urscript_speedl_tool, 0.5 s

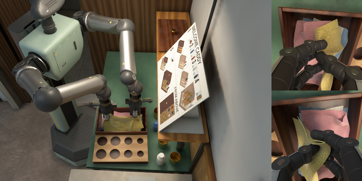R -162 1155 724, 0 100 3, 1 -3 100, 0, tips 0 -4 141, 23 -1 143, 0 12 148, -23 1 143. L -6 1138 737, -1 100 2, 0 2 -100, 0, tips 0 7 142, 23 7 142, 0 -7 149, -23 7 143. Base. Camera 2065, 0 78 62, 100 0 0

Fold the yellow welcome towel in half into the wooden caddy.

speedl(in_tool([0.001, 0.013, 0.011, -0.09, 0.02, 0.00]), a=5) # right
rq_move(255) # right
set_thumb([0.000, 0.000, 0.000]) # right
set_index([0.000, 0.000, 0.000]) # right
set_middle([0.000, 0.000, 0.000]) # right
set_ring([0.000, 0.000, 0.000]) # right
speedl(in_tool([0.001, -0.018, 0.017, 0.08, 0.00, 0.00]), a=5) # left
rq_move(255) # left
set_thumb([0.000, 0.000, 0.000]) # left
set_index([0.000, 0.000, 0.000]) # left
set_middle([0.000, 0.000, 0.000]) # left
set_ring([0.000, 0.000, 0.000]) # left
set_base([0.000, 0.000, 0.000])
